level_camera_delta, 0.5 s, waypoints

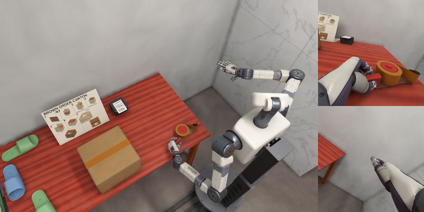R 531 1399 1235, -17 95 26, -52 -31 80, 30, tips 55 104 75, 27 144 97, 4 154 102, -18 145 98, -40 123 85. L 174 1675 801, 42 60 67, 73 22 -65, 16, tips 16 -30 124, 19 -63 126, 4 -60 125, -12 -57 119, -27 -57 108. Base. Camera 1724, 1 83 56, 100 -2 0

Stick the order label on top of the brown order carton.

R500500500500500500499i500500500m500500500r500499501l500499500 L500511500500500500487t500501500i500499500m500499500r500499500l500499500 B500500500
